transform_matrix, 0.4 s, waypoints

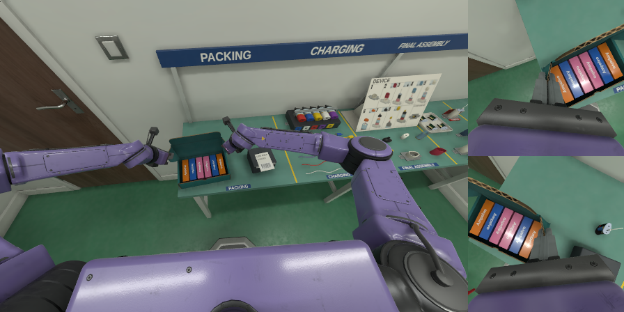R 555 -2 161, 46 30 -84, 66 -75 9, 2. L 520 260 160, 52 -16 -84, -43 -90 -9, 6. Base. Camera 119 -4 742, 55 -3 -84, -6 -100 0
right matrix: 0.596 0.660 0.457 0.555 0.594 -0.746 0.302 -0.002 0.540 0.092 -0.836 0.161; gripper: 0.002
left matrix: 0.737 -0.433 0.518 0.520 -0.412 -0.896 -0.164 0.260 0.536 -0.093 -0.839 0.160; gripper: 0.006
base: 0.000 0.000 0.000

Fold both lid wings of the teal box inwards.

right matrix: 0.696 0.366 0.618 0.539 0.320 -0.928 0.189 0.008 0.643 0.066 -0.763 0.151; gripper: 0.000
left matrix: 0.757 -0.098 0.646 0.507 -0.119 -0.993 -0.011 0.245 0.642 -0.068 -0.763 0.153; gripper: 0.000
